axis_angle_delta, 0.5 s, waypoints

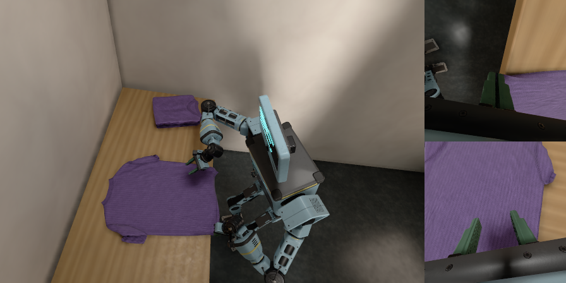R 451 -225 176, 62 -5 -78, 5 -99 11, 50. L 384 142 26, 28 -11 -95, 88 -37 30, 3. Base. Camera 749 440 1436, -31 -52 -80, -93 32 16

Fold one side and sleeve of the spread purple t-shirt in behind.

right position: 0.0 0.0 0.0
left position: 0.1 -2.1 0.0; rotation: 0.04 0.00 -1.00 6.0; gripper: 0.0
base: 1.2 -1.6 5.5
